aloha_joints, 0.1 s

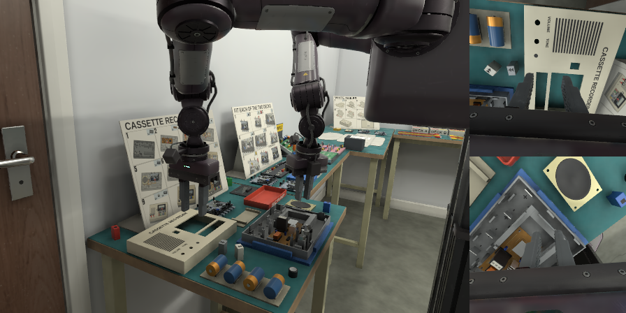R joints 102 11 -135 125 -51 -15 55, 289 -88 864, 5 -5 -100, -63 -78 1, 19. L joints 89 42 -112 98 -68 -4 55, 467 200 887, 0 0 -100, 100 -1 0, 39. Torso joints 791. Base. Camera 62 758 1183, 46 -86 -24, -88 -48 3
[1.561, 0.733, -1.957, 1.711, -1.180, -0.065, 0.956, 0.36, 1.773, 0.190, -2.353, 2.183, -0.894, -0.260, 0.952, 0.17, 0.791, 0.000, 0.000, 0.000]

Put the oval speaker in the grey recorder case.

[1.563, 0.735, -1.957, 1.714, -1.182, -0.064, 0.956, 0.36, 1.894, 0.332, -2.522, 2.217, -0.718, -0.219, 0.409, 0.17, 0.790, 0.000, 0.000, 0.000]
